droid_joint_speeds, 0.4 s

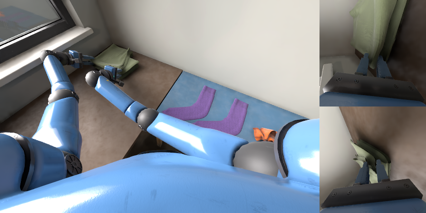R joints -52 55 51 -50 -81 -17, 647 242 61, 80 -19 -57, -50 31 -81, 24. L joints 32 62 38 52 -80 23, 779 455 62, 65 -50 -57, -49 30 -82, 26. Torso joints 448. Base. Camera 97 -2 557, 50 -2 -87, -4 -100 0

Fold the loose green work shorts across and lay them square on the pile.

[-0.01, -0.05, 0.21, 0.19, -0.11, -0.09, 0.74, 0.04, -0.14, 0.35, -0.09, -0.14, 0.14, 0.72, 0.000, 0.000, 0.000, 0.000]
